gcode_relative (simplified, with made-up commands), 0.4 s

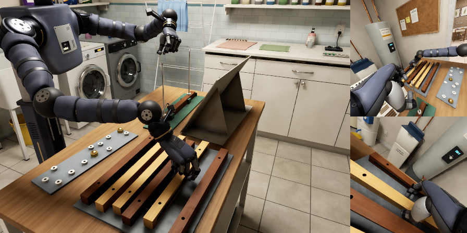R 702 -433 37, 0 0 -100, 95 -31 0, 34, tips 15 23 125, 24 71 126, 6 71 126, -10 40 66, -22 39 59. L 555 -28 304, -25 -46 -85, -55 79 -26, 19, tips 17 -23 106, 17 -71 108, 6 -43 74, -10 -40 66, -21 -39 60. Base. Camera 780 -1036 550, -15 88 -46, 99 16 -1

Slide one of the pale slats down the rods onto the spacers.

T1 G91 G1 X0.0 Y0.0 Z0.0 A0.0 B0.0 C0.0 S22.2
T1 M100 (thumb) 0.0 2.6 0.4
T1 M100 (index) 0.0 -8.6 0.1
T1 M100 (middle) 0.0 -7.1 0.0
T2 G91 G1 X0.0 Y0.0 Z0.0 A0.0 B0.0 C0.0 S19.4
